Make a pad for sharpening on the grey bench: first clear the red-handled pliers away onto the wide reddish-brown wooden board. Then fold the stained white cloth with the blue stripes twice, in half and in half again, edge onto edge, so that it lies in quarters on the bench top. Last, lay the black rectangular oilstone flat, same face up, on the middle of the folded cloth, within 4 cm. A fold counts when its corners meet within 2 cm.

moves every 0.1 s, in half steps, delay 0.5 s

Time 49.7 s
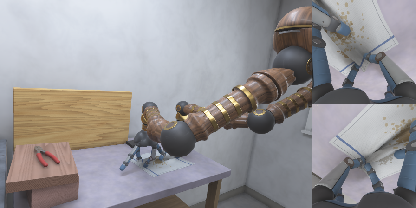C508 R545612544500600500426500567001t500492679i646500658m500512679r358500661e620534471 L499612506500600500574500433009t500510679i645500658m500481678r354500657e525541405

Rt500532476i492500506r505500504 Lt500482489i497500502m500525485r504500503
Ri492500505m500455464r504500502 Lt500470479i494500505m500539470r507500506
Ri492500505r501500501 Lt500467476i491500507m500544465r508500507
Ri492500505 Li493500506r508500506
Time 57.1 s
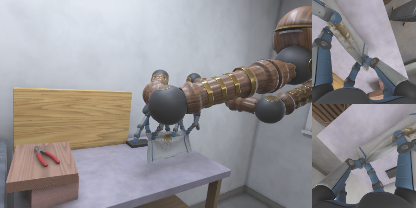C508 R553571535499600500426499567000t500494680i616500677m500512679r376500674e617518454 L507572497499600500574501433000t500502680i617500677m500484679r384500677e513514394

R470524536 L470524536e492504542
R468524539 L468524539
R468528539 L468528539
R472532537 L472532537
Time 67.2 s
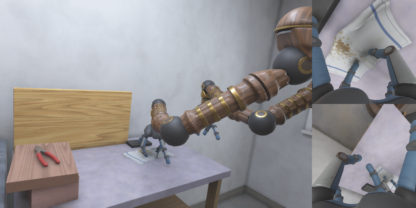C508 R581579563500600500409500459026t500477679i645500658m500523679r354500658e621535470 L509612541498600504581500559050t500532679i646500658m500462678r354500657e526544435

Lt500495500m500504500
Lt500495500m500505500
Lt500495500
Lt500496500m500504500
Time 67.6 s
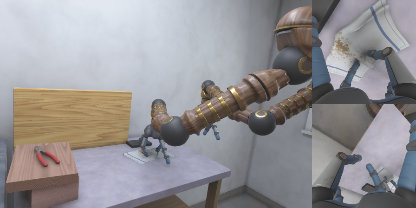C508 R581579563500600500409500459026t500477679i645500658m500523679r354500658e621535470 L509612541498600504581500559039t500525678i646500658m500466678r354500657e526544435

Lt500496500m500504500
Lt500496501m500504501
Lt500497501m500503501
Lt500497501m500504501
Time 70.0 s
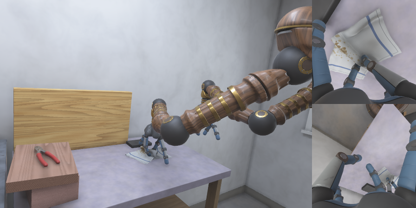C508 R581579563500600500409500459026t500477679i645500658m500523679r354500658e621535470 L509611541497600503581500559000t500501680i634500667m500482680r367500667e526544436

L503462499i494500503r504500502e487482502
L504464500
L503470499
L503480499
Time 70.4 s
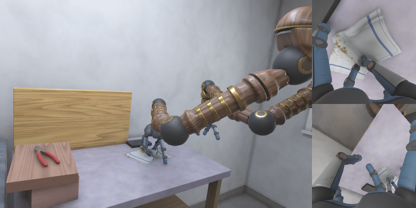C508 R581579563500600500409500459026t500477679i645500658m500523679r354500658e621535470 L509611541497600503581500559000t500501680i624500673m500482680r378500674e525544436

Lr501500500
L504496500
hold
hold
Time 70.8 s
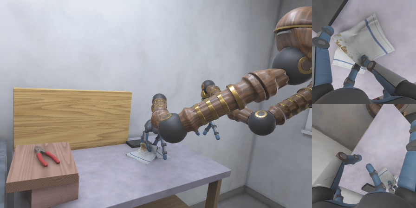C508 R581579563500600500409500459026t500477679i645500658m500523679r354500658e621535470 L509604541497600503581500559000t500501680i617500676m500482680r383500677e523541435

hold
L498474496
L493450492
L490434490e480470498
L486428488e477464496
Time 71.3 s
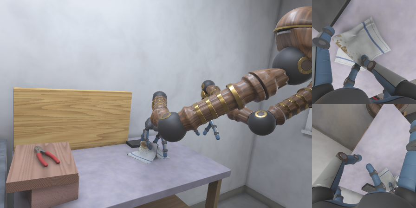C508 R581579563500600500409500459026t500477679i645500658m500523679r354500658e621535470 L509601541498600503581500559000t500501680i616500677m500482680r385500677e523540436

L480426482e478466494
L476430477e471452486
L470434471e465436477
L467440469e465430473
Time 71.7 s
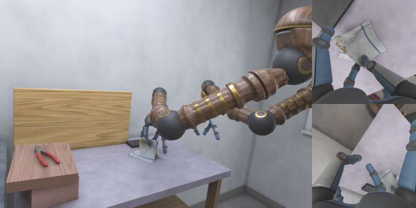C508 R581579563500600500409500459026t500477679i645500658m500523679r354500658e621535470 L508594540498600503581500559000t500501680i616500677m500482680r385500677e522539435

L473450475e471436479
L482464483e482458487
L504492500e495490504
L526516519e504510521
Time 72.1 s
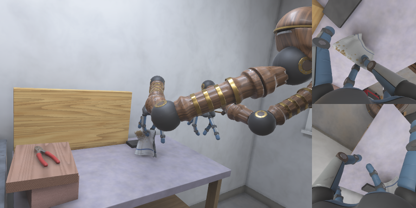C508 R581579563500600500409500459026t500477679i645500658m500523679r354500658e621535470 L503580537497600504581500559000t500501680i616500677m500482680r385500677e516530432

L538528531e507518527
L542528531e509518528
L543528529e509518528
L544526532e510518531
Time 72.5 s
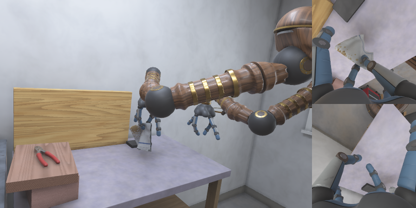C508 R581579563500600500409500459026t500477679i645500658m500523679r354500658e621535470 L496569531497600503581500559000t500501680i616500677m500482680r385500677e510517427

L546526533e511518534
L545524535e511516534
L543526534e512516535
L544528532e513516533
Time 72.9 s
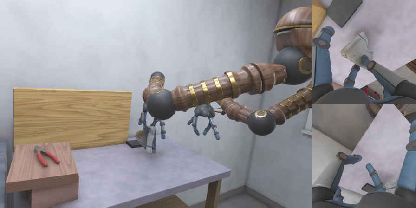C508 R581579563500600500409500459026t500477679i645500658m500523679r354500658e621535470 L504576538498600503581500559000t500501680i616500677m500482680r385500677e511520432

L542530531e513518533
L540534530e514520531
L540536530e515520530
L537538528e516518528
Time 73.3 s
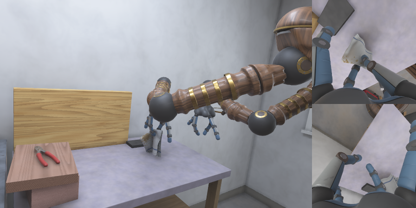C508 R581579563500600500409500459026t500477679i645500658m500523679r354500658e621535469 L514582545498600503581500559000t500501680i616500677m500482680r385500677e514524438

L538540526e518518529
L538540526e518520529
L537540528e518520529
L535538527e520518530
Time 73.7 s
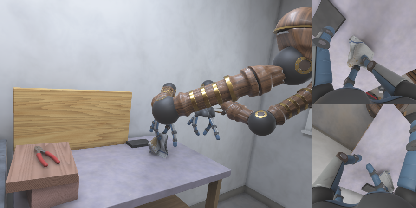C508 R581579563500600500409500459026t500477679i645500658m500523679r354500658e621535469 L522590552498600503581500559000t500501680i616500677m500482680r385500677e517528446

L533530523
L525524517e521524519
L521520512e520524514
L519516511
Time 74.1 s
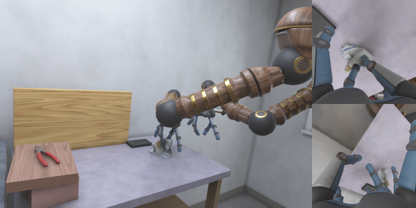C508 R581579563500600500409500459026t500477679i645500658m500523679r354500658e621535469 L530599558498600503581500559000t500501680i616500677m500482680r385500677e521532452

L512506507
L508502502
hold
hold
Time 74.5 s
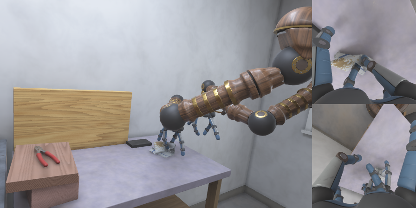C508 R581579563500600500409500459026t500477679i645500658m500523679r354500658e621535469 L536606563498600503581500559000t500501680i616500677m500482680r385500677e525536457

hold
L491478492
L479456484
L474446478e479476484
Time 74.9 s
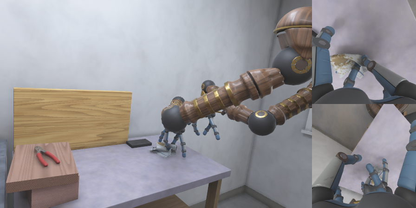C508 R581579563500600500409500459026t500477679i645500658m500523679r354500658e621535469 L538608564498600503581500559000t500501680i616500677m500482680r385500677e527538459

L472444477e478474483
L468444475e479474484
L470446476e480476482
L462446474e479474481
L459448472e480474479
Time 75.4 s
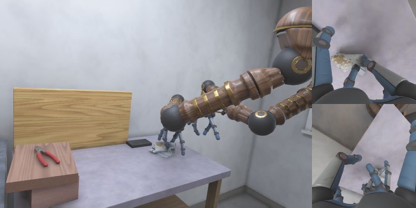C508 R581579563500600500409500459026t500477679i645500658m500523679r354500658e621535469 L536603563497600503581500559000t500501680i616500677m500482680r385500677e525537457

L453448469e481474477
L453450469e483474477
L452450468e483474477
L453450469e482472478
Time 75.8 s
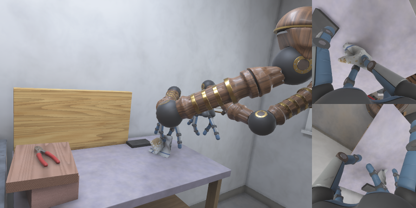C508 R581579563500600500409500459026t500477679i645500658m500523679r354500658e621535469 L528591557497600504581500559000t500501680i616500677m500482680r385500677e520531452

L453452469e482472478
L455452470e484470479
L462458474e481460480
L472468481e479452484
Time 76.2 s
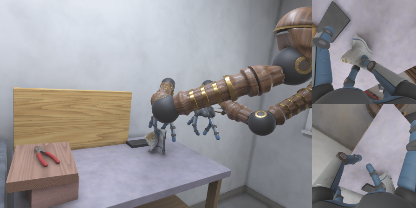C508 R581579563500600500409500459026t500477679i645500658m500523679r354500658e621535469 L517581551498600504581500559000t500501680i616500677m500482680r385500677e516526445

L484480488e487466490
L496490495
L501496498
hold
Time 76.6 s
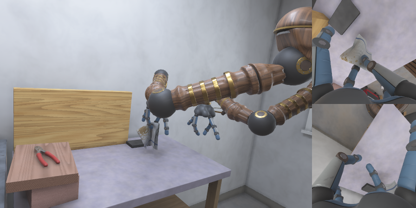C508 R581579563500600500409500459026t500477679i645500658m500523679r354500658e621535470 L506570544498600504581500559000t500501680i616500677m500482680r385500677e512520439

hold
hold
hold
hold
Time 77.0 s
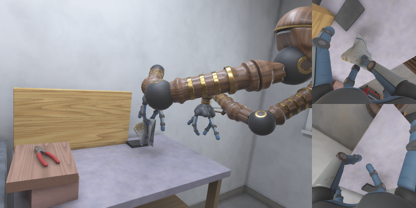C508 R581579563500600500409500459026t500477679i645500658m500523679r354500658e621535470 L502565542498600503581500559000t500501680i616500677m500482680r385500677e509512437

hold
hold
hold
hold
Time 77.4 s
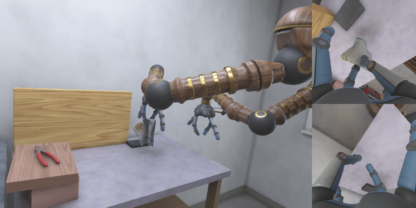C508 R581579563500600500409500459026t500477679i645500658m500523679r354500658e621535470 L501565542498600503581500559000t500501680i616500677m500482680r385500677e509512437

hold
L503498502499514506500
L504498505495528513500
L505498507493540519500
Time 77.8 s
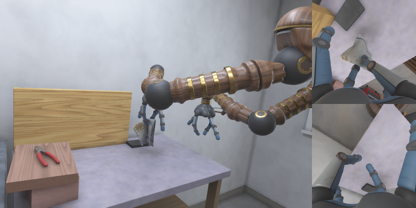C508 R581579563500600500409500459026t500477679i645500658m500523679r354500658e621535470 L501566542498600503581500559000t500501680i616500677m500482680r385500677e509513437

L504498509491548523500e490466513
L505498507489552526500e490464510
L505498507491554527500e493472508
L505500507492554526500e494472503
L505500507492552526500e492468498
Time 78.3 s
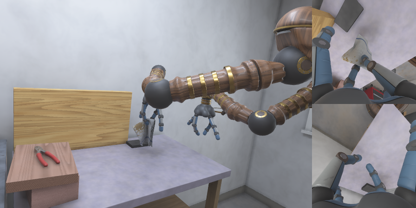C508 R581579563500600500409500459026t500477679i645500658m500523679r354500658e621535470 L501566542493600502586505550000t500501680i616500677m500482681r385500677e508511438

L505502507500550528500
L503502506509550528500
L503502502515548530500
L503502502520546530500e499502430
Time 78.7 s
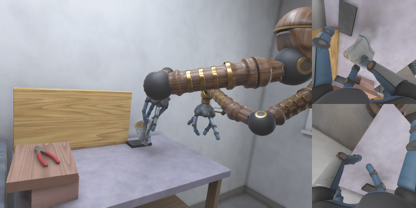C508 R581579563500600500409500459026t500477679i645500658m500523679r354500658e621535470 L501566544477597501596522517000t500501680i616500677m500482681r385500677e507504439

L502504504521548531500
L502504504521548531500
L502504504520546530500e509512420
L502504504519544527500
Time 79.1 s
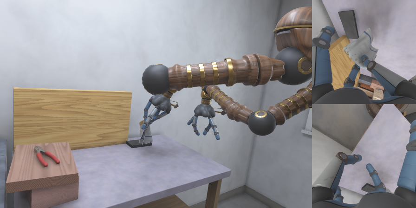C508 R581579563500600500409500459026t500477679i645500658m500523679r354500658e621535469 L501567547458589516586545475000t500501679i616500677m499482681r385500677e505499434

L503504502516536521500
L502502501512524516500
L502500501507514508500
L502498501503506502500
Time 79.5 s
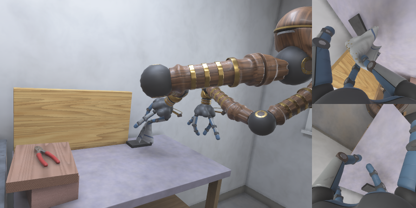C508 R581579563500600500409500459026t500477679i645500658m500523679r354500658e621535470 L500567548450574545559568456000t500501679i616500677m499482681r385500677e505501418

hold
L503498499502500501500
L503498499
hold
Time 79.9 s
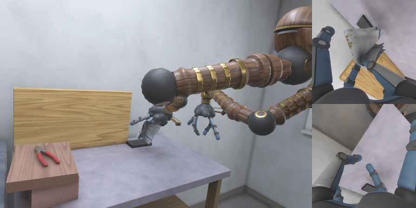C508 R581579563500600500409500459026t500477679i645500658m500523679r354500658e621535470 L500568550454559566534581452000t500500679i616500677m498482681r385500677e507503405

hold
hold
hold
hold
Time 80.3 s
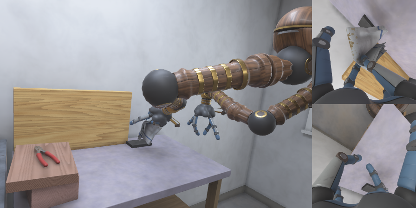C508 R581579563500600500409500459026t500477679i645500658m500523679r354500658e621535470 L500568550455557568532582452000t500500679i616500677m498482681r385500677e508504404

hold
hold
hold
hold
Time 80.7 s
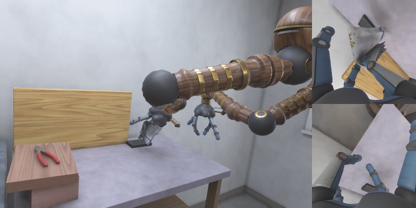C508 R581579563500600500409500459026t500477679i645500658m500523679r354500658e621535470 L500568550455557568532582452000t500500679i616500677m498482681r385500677e508504403

hold
hold
hold
hold
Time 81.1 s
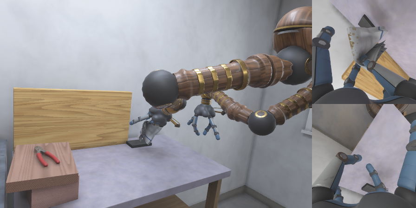C508 R581579563500600500409500459026t500477679i645500658m500523679r354500658e621535470 L500568550455557568532582452000t500500679i616500677m498482681r385500677e508504403

hold
hold
hold
L501516498493500496500e491480516
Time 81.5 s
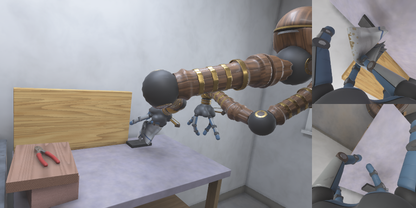C508 R581579563500600500409500459026t500477679i645500658m500523679r354500658e621535470 L500568550455557568532582452000t500500679i616500677m498482681r385500677e508504403

L500534500485500489500
L498540499482500487500
L496540495482500487500
L489532482479500488500
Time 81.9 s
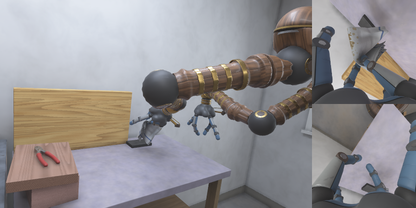C508 R581579563500600500409500459026t500477679i645500658m500523679r354500658e621535470 L500568550455557568532582452000t500500679i616500677m498482681r385500677e508504403

L485524473477500484500e485432526
L483516465477500484500e487424523
L482512464478500485500
L482510464480500486500
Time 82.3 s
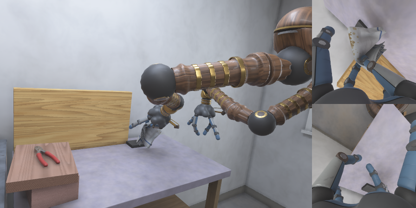C508 R581579563500600500409500459026t500477679i645500658m500523679r354500658e621535470 L500575550458566563537575446000t500500679i616500677m498482681r385500677e506499408

L481508461482500487500
L482508459485500489500
Re498500503 L485508459488500493500e500468500
L485508459490500494500
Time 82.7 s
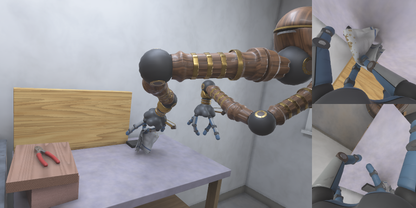C508 R581579563500600500409500459026t500477679i645500658m500523679r354500658e621535470 L497581545465577553543563436000t500500679i616500677m498482681r385500677e503487413

L486508460490500494500
L487508462490500494500
L490506469491500495500
L495502481495500497500
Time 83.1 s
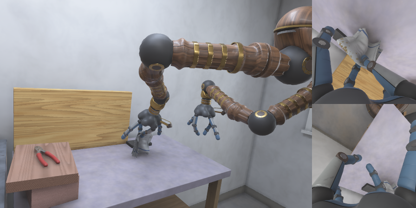C508 R581579563500600500409500459026t500477679i645500658m500523679r354500658e621535470 L492585536474588540549548427000t500500679i616500677m498482681r385500677e503477414

L498500492
hold
hold
hold
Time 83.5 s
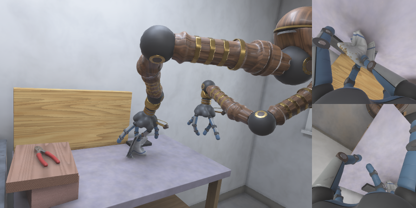C508 R581579563500600500409500459026t500477679i645500658m500523679r354500658e621535470 L488587528477591534551541424000t500500679i616500677m498482681r385500677e503472412

hold
hold
hold
hold
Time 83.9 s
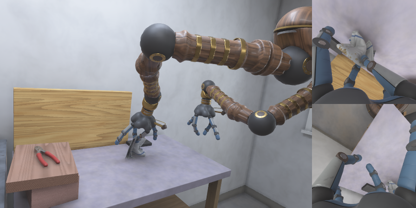C508 R581579563500600500409500459026t500477679i645500658m500523679r354500658e621535470 L486588524479593531551538423000t500500679i616500677m498482681r385500677e503472411

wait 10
Rt500497501i500500501m500502501r501500501
Rt500480506i493500506m500520506r508500506
Rt500454508i480500514m500550508r520500514
Rt500431503i470500519m500570503r530500518
Rt500436496i471500516m500569495r528500515
Rt500456492m500546491
Rt500478494
Rt500491497
Rm500502499
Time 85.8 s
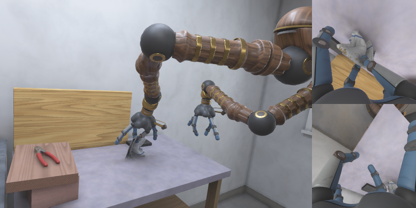C508 R581579563500600500409500459063t500458685i639500663m500541685r362500664e621535470 L486588524479593531551538423000t500500679i616500677m498482681r385500677e503472411

R503498499500502500500t500505500i497500500m500498500r503500500 L504494500500502500500
R499496506496516502500t500514500i491500500m500492500r508500500e477462500 L507478504495508497500e499476518
R493492512491534504500t500512500i488500500m500488500r512500500e453420501 L507460511490514497500e498456531
R489488515486548504500t500509500i489500500m500489500r511500500e449404512 L511450518489518496500e502454536
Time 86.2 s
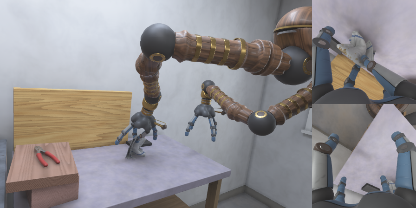C508 R581579563500600500409500459195t500392680i611500679m500607680r389500679e621535470 L486588524479593531551538423000t500500679i616500677m498482681r385500677e503472411

R487488518485558505500t500505500i489500500m500489500r511500500e459424527 L512450519487520495500
R484488521485564505500t500505500i489500500m500489500r511500500e467440537 L514452524487522495500
R484486521483568506500t500504500i489500500m500489500r511500500e473448540 L520460530490526494500
R482484520481568505500t500506500i489500500m500489500r511500500e475448543 L522466534492528493500
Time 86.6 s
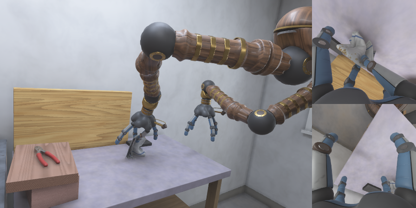C508 R581579563500600499407499464192t500395680i607500679m500607679r393500679e619532470 L487586524481593530550536421000t500501679i616500677m498482681r385500677e503469412

R482486520479568504500t500507500i489500500m500489500r511500500e478450543 L525474533494530494500
R480486519477568500500t500508500i489500500m500489500r511500500e479450548 L526480536493530496500
R480486519474566497500t500508500i489500500m500489500r511500500e481450556 L526484538495530497500
R479486520472566496500t500508500i489500500m500488500r511500500e485450558 L528486539496530495500
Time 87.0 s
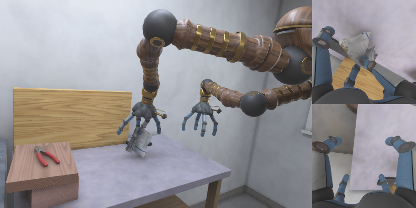C508 R577577567493599489400494507167t500406680i592500679m500592679r408500679e610515474 L489576528488596524538527411000t500501679i616500677m498482681r385500677e503459419

R477488519470566496500t500509500i489500500m500488500r512500500e489454556 L526486538496528495500
R477486517470566496500t500509500i488500500m500488500r512500500e490456557 L526488536496526495500
R476486514471566495500t500509500i488500500m500488500r512500500e494462547 L521490528497522498500
R474486513468562491500t500509500i488500500m500488500r512500500e496460555 L515490518498514499500
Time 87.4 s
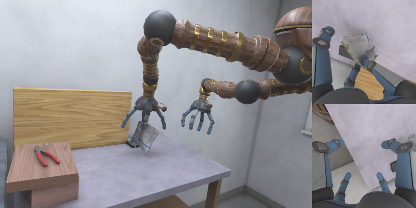C508 R572574571482596479418497558146t500414680i579500679m500579679r421500679e605503483 L494571536497598520517520404000t500500679i616500677m498482681r385500677e503459426

R474486513463560488500t500511500i487500500m500487500r512500500e499466566 L509494508498506499500
R471486514460560486500t500512500i487500500m500487500r513500500e502470568
R470488513461558484500t500513500i493500500m500494500r511500500e504474565
R470486513461558484500t500513499i494500499m500494499r506500499e506476557
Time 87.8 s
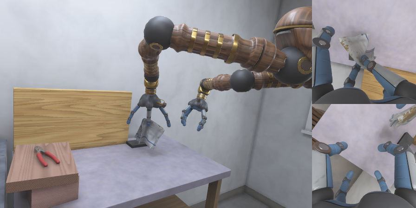C508 R567572575473592470452514586125t500423680i568500679m500567679r432500679e603492495 L499568544504598517498517401000t500500679i616500677m498482681r385500677e503461435

R471486511461558484500t500514499i496500499r504500499e507480552
R469488510457556482500t500505498i490500497m500490497r509500497e510484554
R465488508455552478500t500501500i499500500m500500501r500500501e513486561 L505496499
R464484510453550477500t500503501i500500501m500500501r499500501
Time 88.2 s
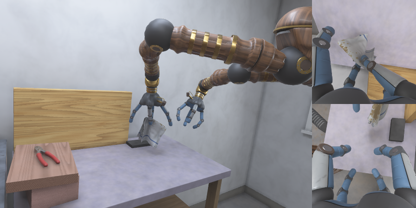C508 R559569578463584460505545589094t500437680i551500679m500551679r448500679e602484506 L502567547507599515490515402000t500500679i616500677m498482681r385500677e504462438

R465488508451548476500t500511497i489500496m500489496r511500496
R465490508451548476500t500501500i501500500m500501500r499500500
R466488506453546477500t500500501i502500501
R475490504463538481500t500497502
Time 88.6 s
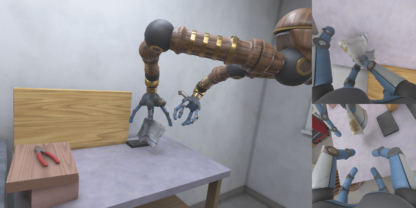C508 R551566581454575453546566559073t500452679i545500678m500544678r456500678e604478517 L502568547507599515490515402000t500500679i616500677m498482681r385500677e504462438

R482492503473526487500r496500501
R490494501485516494500
R500496500495508497500i501500500 L503498499
R503496499498504499500
